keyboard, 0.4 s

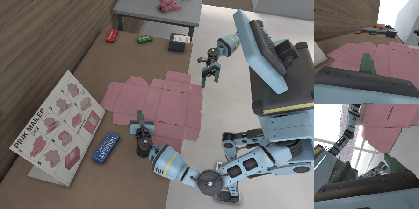R 370 929 961, -19 28 -94, -47 82 33, 100. L -31 905 700, -14 8 99, 98 18 13, 0. Base. Camera 1762, 5 77 64, 100 -6 0

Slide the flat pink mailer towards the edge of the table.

R> a44 r20 s37 i24 q18 j20
